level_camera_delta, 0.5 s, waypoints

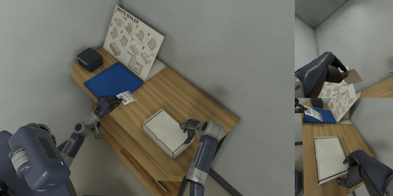R 179 1042 551, -26 96 -13, 1 14 99, 31, tips 15 15 125, 15 78 125, 6 44 74, -10 41 66, -21 39 60. L -139 1030 749, 76 23 61, -17 97 -16, 0, tips 15 -41 124, 17 -51 125, 6 -45 62, -10 -43 56, -22 -42 51. Base. Camera 2019, 0 80 60, 100 0 0

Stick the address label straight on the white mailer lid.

R500500500500500500499t500501500m500500499r500500499l500500500 L660508384499504501500t505487495i503514494m500500500r500501500l501501501 B500500500
